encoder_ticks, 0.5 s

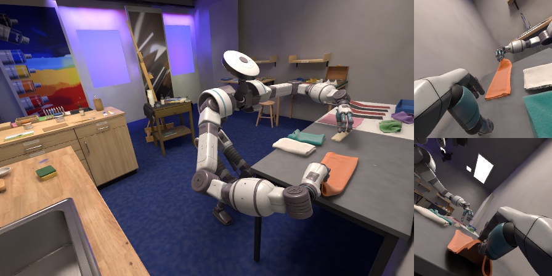R joints 75 39 -21 82 131 -80 -71, 765 -204 885, 1 78 -63, 0 63 78, 0, tips 22 46 154, 30 66 155, 5 62 155. L joints 106 85 -72 111 134 -40 -54, 674 343 911, 22 -37 -90, -49 76 -43, 69, tips 21 -13 153, 30 -103 155, 5 -103 154. Torso joints 280. Base. Camera 989 -964 1407, -72 56 -41, 64 76 -8
2901,2495,1815,2979,3535,1138,1245,0,22,46,154,30,66,155,5,62,155,3255,3014,1231,3314,3570,1589,1436,69,21,-13,153,30,-103,155,5,-103,154,280,0,0,2048

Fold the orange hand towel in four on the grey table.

3036,2517,1711,3073,3385,1156,1424,0,25,78,140,29,45,145,7,52,149,3255,3014,1230,3315,3569,1589,1436,70,21,-13,153,30,-102,155,6,-103,155,280,0,0,2048
